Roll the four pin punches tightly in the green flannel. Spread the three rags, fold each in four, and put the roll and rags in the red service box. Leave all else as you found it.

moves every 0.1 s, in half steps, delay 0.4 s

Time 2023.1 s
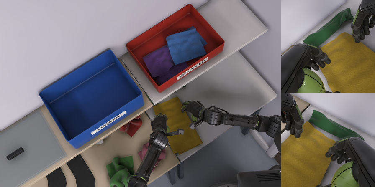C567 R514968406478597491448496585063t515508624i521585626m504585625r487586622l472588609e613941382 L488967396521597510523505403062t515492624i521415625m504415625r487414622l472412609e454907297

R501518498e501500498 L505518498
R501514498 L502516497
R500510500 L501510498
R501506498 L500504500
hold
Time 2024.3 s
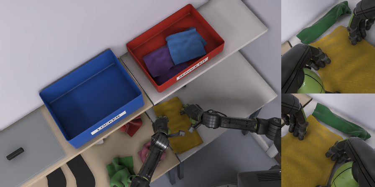C567 R513977405478597492448495585063t515508624i521585626m504585625r487586622l472588609e612943379 L489976396521597510523505403062t515492624i521415625m504415625r487414622l472412609e456912298

R499504497 L504504497
R499506497
L501504498
hold
R501506498 L501504498
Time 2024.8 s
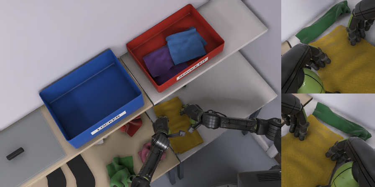C567 R513978406478597493448495585063t515508624i521585626m504585625r487586622l472588609e612943379 L490977396521597510523505403062t515492624i521415625m504415625r487414622l472412609e457913299

Rr501500500
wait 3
Rt500505500i500496500m500495501r500495500l500495500 Lt500494500i500505500m500505500r500505500l500506500
hold
R501504498i500496500m500495500r500495500l500495500 Li500505500m500505500
Rt500505500i500496500m500495500r500495500l500496500 Lt500495500i500505500m500505500r500505500l500505500
Ri500495500m500495500r500495500l500495500 L501506498t499495500i500505500m500505500r500505500l500505500
R501506498t500505500i500495500m500495500r500495500l500495500 Li500505500m500505500r500505500l500505500
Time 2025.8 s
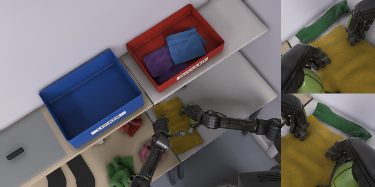C567 R512978406478597493448494585062t515508624i521585626m504585625r487585622l473587609e612943379 L490977396521597510523505403061t515492624i521416625m504416625r487415622l473413609e457913299

Rt499504500i500495500m500495500r500495500l500495500 L501504498t499495500i500505500m500505500r500505500l500505500
Rt499505500i500494500m500495500r500495500l500495500 Li500505500m500505500r500505500l500505500
Ri500494500m499495500r500495500l500495500 Lt499496500i500505500m500505500r500505500l500505500
Rt499505500i500494500m499495500r500494500l500495500 Lt499496500i500505500m500505500r500505500l500505500
Rt499505500i500494500m500495500r500495500l500495500 Lt499495500i500505500m500505500r500505500l500505500
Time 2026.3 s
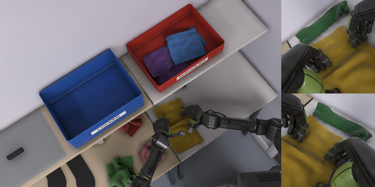C567 R512978405478597493448495585050t516513624i521578626m504578625r487577622l473579609e612943379 L490977396521597510523505403048t516486624i521423625m504423625r487422622l473422609e457913299

Rt500505500i500494500m500495500r500494500l500495500 Li500505500m500505500r500505500l500505500
Rt500505500i500494500m500496501r500494500l500495500 L500506496t500495500i500505500m500505500r500505500l500505500
Rt499505500i500493500m500496501r500494500l500495500 Lt500495500i500506500m500505500r500505500l500505500
Rt499505500i500493500m500496501r500494500l500495500 Lt500495500i500506500m500505500r500505500l500505500
R504506497498500499500t499505500i500493500m500495500r500494500l500495500 Lt500495500i500506500m500505500r500505500l500505500
